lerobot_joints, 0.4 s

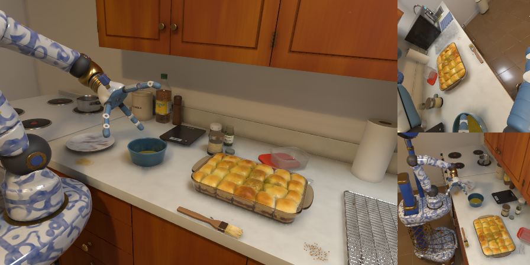R joints 6 -25 7 140 -60 73 -86, 273 -204 247, 6 -86 -51, -31 47 -82, 142, tips 0 -109 127, 95 55 129, -96 55 129. Torso joints 510. Camera -255 -658 486, 83 41 -37, 46 -88 7
{"j1.pos": 6.1, "j2.pos": -25.1, "j3.pos": 6.7, "j4.pos": 140.2, "j5.pos": -60.1, "j6.pos": 73.3, "j7.pos": -86.3, "grip.pos": 100, "thumb_x.pos": 0.0, "thumb_y.pos": -108.9, "thumb_z.pos": 127.1, "index_x.pos": 95.5, "index_y.pos": 55.0, "index_z.pos": 128.7, "middle_x.pos": -95.5, "middle_y.pos": 55.0, "middle_z.pos": 128.7, "t1.pos": 510.3}

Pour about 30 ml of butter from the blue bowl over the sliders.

{"j1.pos": 9.8, "j2.pos": -22.8, "j3.pos": 6.1, "j4.pos": 137.8, "j5.pos": -40.9, "j6.pos": 61.9, "j7.pos": -45.3, "grip.pos": 100, "thumb_x.pos": 0.0, "thumb_y.pos": -109.0, "thumb_z.pos": 126.4, "index_x.pos": 95.6, "index_y.pos": 55.0, "index_z.pos": 128.7, "middle_x.pos": -95.6, "middle_y.pos": 55.0, "middle_z.pos": 128.7, "t1.pos": 510.3}
